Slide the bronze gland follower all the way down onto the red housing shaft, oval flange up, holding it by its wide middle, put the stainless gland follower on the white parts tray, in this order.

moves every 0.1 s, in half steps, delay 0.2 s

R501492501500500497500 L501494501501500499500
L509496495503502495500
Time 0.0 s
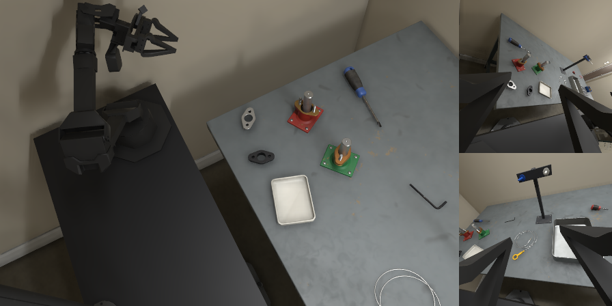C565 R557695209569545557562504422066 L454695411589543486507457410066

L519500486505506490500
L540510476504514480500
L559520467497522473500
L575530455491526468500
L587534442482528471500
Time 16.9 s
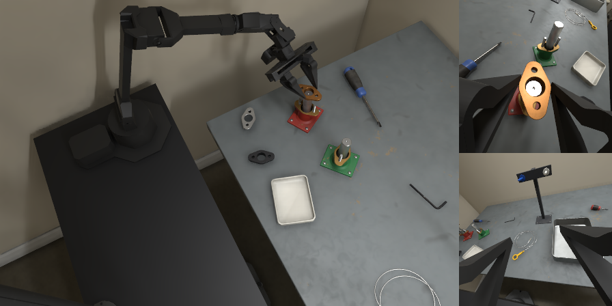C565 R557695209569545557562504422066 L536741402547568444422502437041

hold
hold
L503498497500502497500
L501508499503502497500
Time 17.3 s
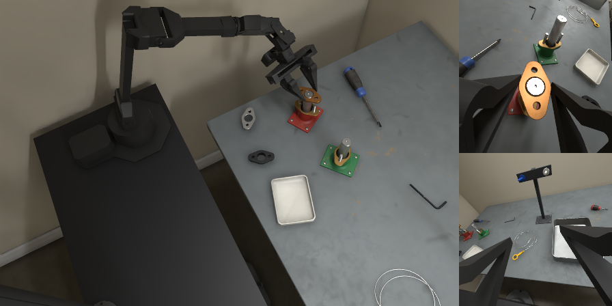C565 R557695209569545557562504422066 L536743402547568444422502437041

L503518497
L503524497
L503524497500500497500
L502518496
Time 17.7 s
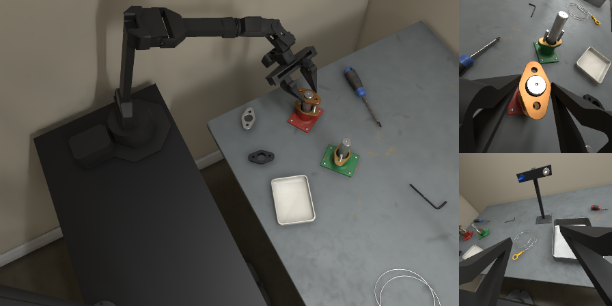C565 R557695209569545557562504422066 L536746402546569444422503438041

L504502496499496496500
L506488498499492493500
L508492501500500494500
L510500502500510494500
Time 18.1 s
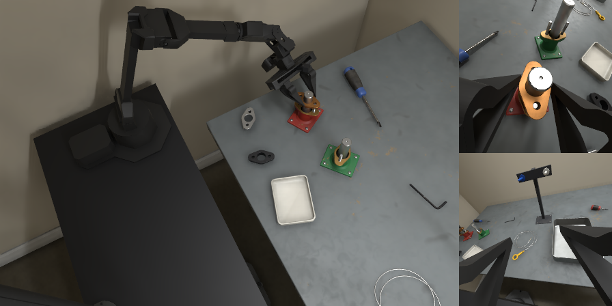C565 R557695209569545557562504422066 L536750402547569445422503437041

L506512500
L506520498500506497500
L504520496500500497500
L503520495501496499500
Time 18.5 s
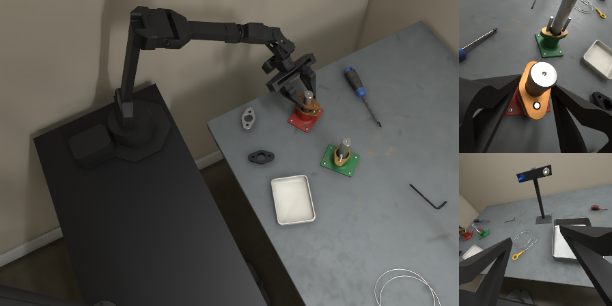C565 R557695209569545557562504422066 L536753402546569443421503439041

L504516496
L504508496
hold
hold
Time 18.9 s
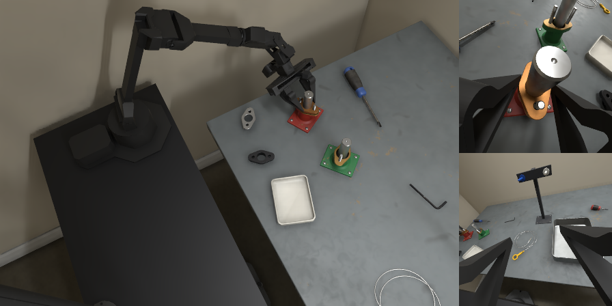C565 R557695209569545557562504422066 L536758402546569444421502438041

L503494495499500499525
L502492496
L500478503500500497500
L494462511500500494500
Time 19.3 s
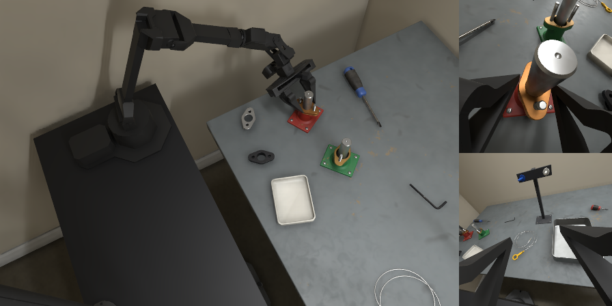C565 R557695209569545557562504422066 L536759402546569444421502438066

L487448522
L478432535
L470418545500492494500
L463414549498486494500
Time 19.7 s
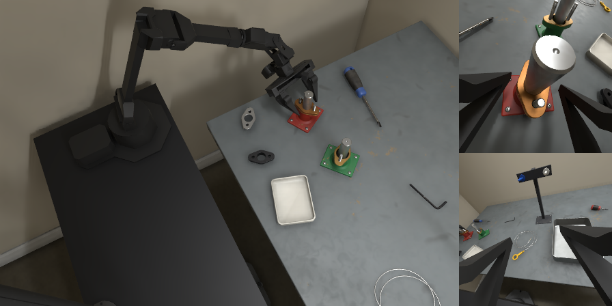C565 R557695209569545557562504422066 L535757403545569444421502439066

L462422539495472494500
L466436525492460494500
L469454504489446494500
L468470485488436495500
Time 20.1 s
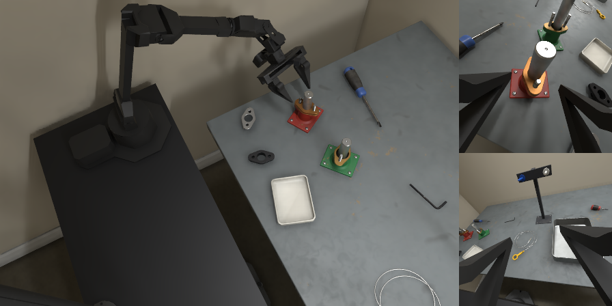C565 R557695209569545557562504422066 L529749409550568447427500432066

L465480478488430495500
L462488472489428496500
L459490475489426496500
L455492479490424498500
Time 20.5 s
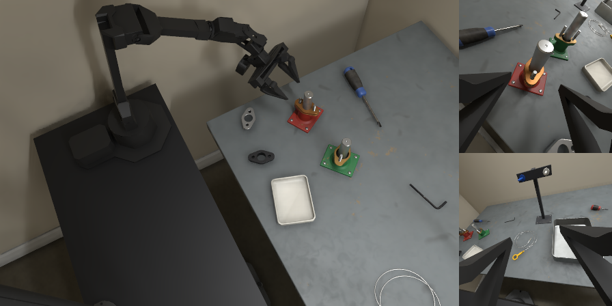C565 R557695209569545557562504422066 L524748408565565462454495412066

L453492480490424498500
L450494480490422498500
L443496478492420499500
L436500479493418501500
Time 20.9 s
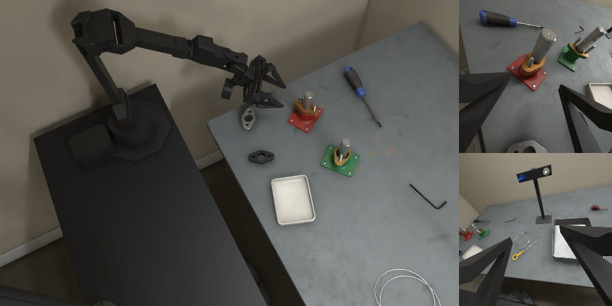C565 R557695209569545557562504422066 L517749405575565488493489401066

L435506478495416507500
L435512478496416511500
L432514475499414514500
L431516473502414517500
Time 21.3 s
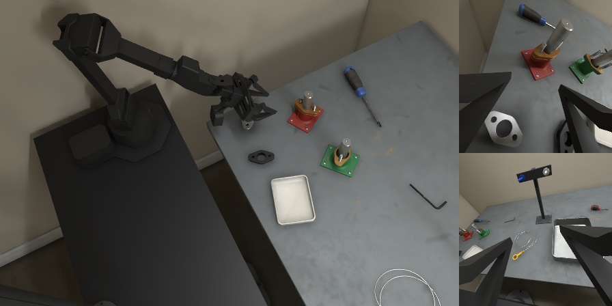C565 R557695209569545557562504422066 L508751401572567519536487408066

L437514471505418517500
L442514471507424517500
L456518480508436515500
L474526491506452510500
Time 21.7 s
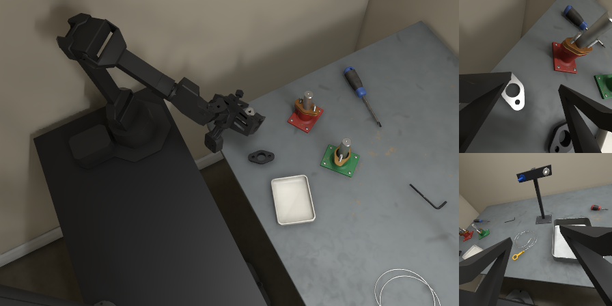C565 R557695209569545557562504422066 L496755397549573548575494434066

L487530506505470506500
L495532515503484503500
L501520513
L504510510
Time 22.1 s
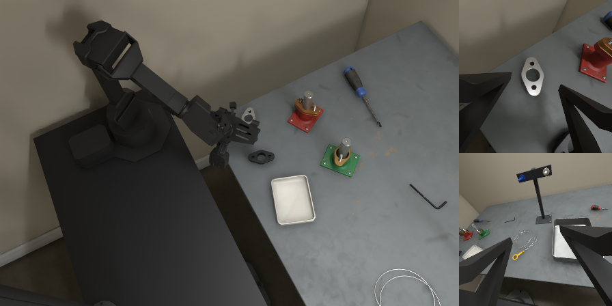C565 R557695209569545557562504422066 L490761396529574561589503455066

hold
hold
hold
L504504510
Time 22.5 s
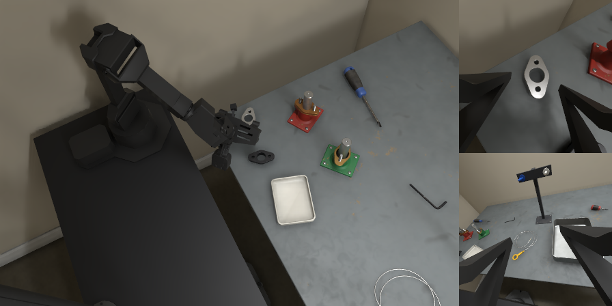C565 R557695209569545557562504422066 L490763397528574562590503456066

L505512514500500500500
L510522523
L514526528
L515524529
